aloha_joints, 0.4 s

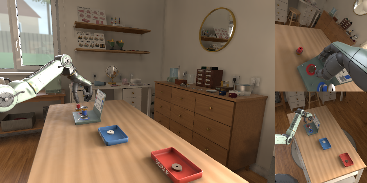R joints -68 36 83 -8 -84 11, 357 656 107, 0 0 -100, 58 82 0, 42, tips 20 25 148, 31 87 150, 8 87 150, -13 48 80. Torso joints 591. Base. Camera 698 -331 345, 0 98 -18, 100 0 2
[-1.184, 0.637, 1.452, -0.139, -1.458, 0.201, 0.37, 0.020, 0.025, 0.148, 0.031, 0.087, 0.150, 0.008, 0.087, 0.150, -0.013, 0.048, 0.080, 0.591, 0.000, 0.000, 0.000]

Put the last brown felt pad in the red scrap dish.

[-1.184, 0.636, 1.452, -0.139, -1.458, 0.200, 0.68, 0.020, -0.012, 0.148, 0.021, 0.124, 0.149, 0.008, 0.054, 0.096, -0.013, 0.048, 0.080, 0.591, 0.000, 0.000, 0.000]
